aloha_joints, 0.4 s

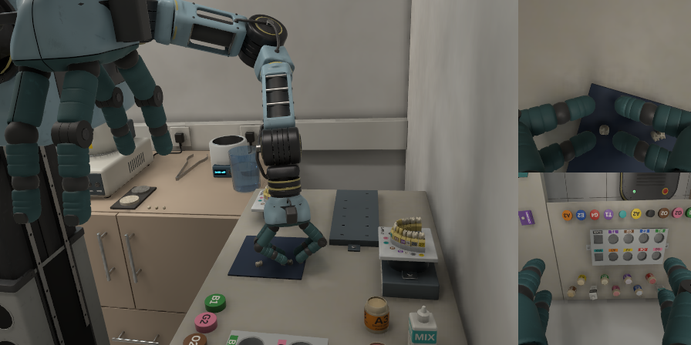R joints 20 106 -2 124 -67 96 123, 341 -360 375, 0 0 -100, 0 100 0, 112, tips 19 -66 131, 19 66 131, -19 66 131, -19 -66 131. L joints 74 34 -115 103 -115 48 -84, 395 70 18, 7 -22 -97, -96 -29 0, 15, tips 19 16 109, 19 -15 109, -19 -15 109, -19 15 109. Torso joints 832. Base. Camera 541 -655 489, -24 90 -36, 97 23 -8
[1.289, 0.589, -2.013, 1.790, -2.006, 0.833, -1.470, 0.13, 0.019, 0.016, 0.109, 0.019, -0.015, 0.109, -0.019, -0.015, 0.109, -0.019, 0.015, 0.109, 0.347, 1.855, -0.028, 2.171, -1.161, 1.680, 2.141, 1.00, 0.019, -0.066, 0.131, 0.019, 0.066, 0.131, -0.019, 0.066, 0.131, -0.019, -0.066, 0.131, 0.832, 0.000, 0.000, 0.000]

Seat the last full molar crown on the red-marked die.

[1.284, 0.585, -2.016, 1.779, -2.004, 0.826, -1.487, 0.13, 0.019, 0.016, 0.109, 0.019, -0.015, 0.109, -0.019, -0.015, 0.109, -0.019, 0.015, 0.109, 0.345, 1.855, -0.028, 2.170, -1.161, 1.680, 2.140, 1.00, 0.019, -0.066, 0.131, 0.019, 0.066, 0.131, -0.019, 0.066, 0.131, -0.019, -0.066, 0.131, 0.832, 0.000, 0.000, 0.000]
